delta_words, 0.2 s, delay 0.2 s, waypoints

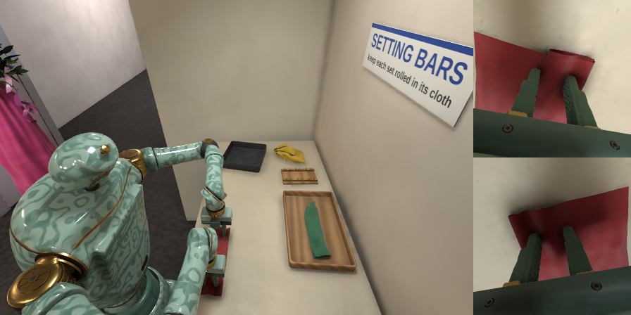R -129 764 397, -1 100 0, -99 -1 10, 28. L -111 763 587, -1 100 0, 100 1 -8, 30. Base. Camera 786, -3 57 82, 100 5 0

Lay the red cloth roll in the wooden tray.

R down 5 L down 6 B500500500
